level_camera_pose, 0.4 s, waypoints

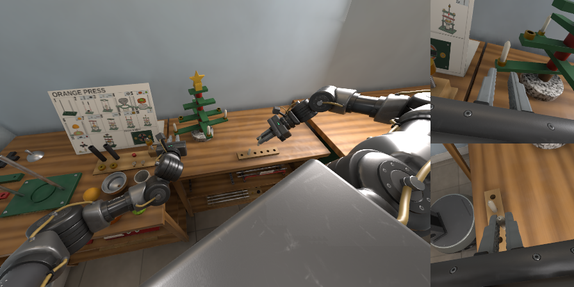R 211 503 447, -70 71 -12, -17 0 99, 11. L -187 481 439, -16 31 94, 99 0 17, 20. Camera 591, 0 76 65, 100 0 0
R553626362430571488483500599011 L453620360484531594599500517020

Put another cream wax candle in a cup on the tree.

R527609383430571488483500599007
